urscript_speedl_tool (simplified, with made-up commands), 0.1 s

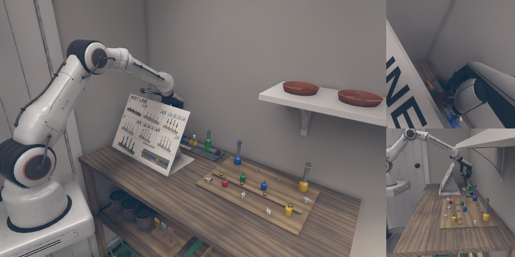R -126 530 1255, 1 100 0, 22 0 98, 22, tips 21 45 176, 33 88 178, 9 88 178, -14 57 94, -30 55 85. Base. Camera 639, 1 41 91, 100 -2 0

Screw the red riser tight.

speedl(in_tool([-0.004, 0.001, -0.004, 0.00, 0.00, -0.66]), a=5)
rq_move(213)
set_thumb([0.000, 0.000, 0.000])
set_index([0.000, 0.000, 0.000])
set_middle([0.000, 0.000, 0.000])
set_ring([0.000, 0.000, 0.000])
set_little([0.000, 0.000, 0.000])
set_base([0.000, 0.000, 0.00])
